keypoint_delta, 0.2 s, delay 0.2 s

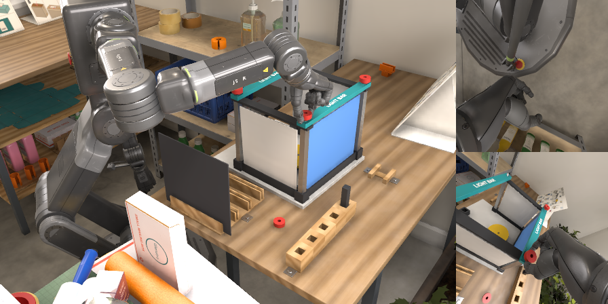R 155 559 977, 1 100 1, 69 -2 73, 12, tips 14 28 124, 15 66 125, 6 44 63, -10 41 57, -21 41 52. L -419 1240 1624, -10 68 73, -30 -72 63, 27, tips 15 -17 124, 15 -76 126, 7 -44 74, -10 -40 66, -21 -39 59. Base. Camera 1629, -3 56 83, 100 5 0

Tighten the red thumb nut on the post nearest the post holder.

R499500502504500520500500476t503511497i501489497m500501499r500501499l500501499 L500500500502503497499497503t500500500i500501500m500500500r500500499l500500500 B500500500
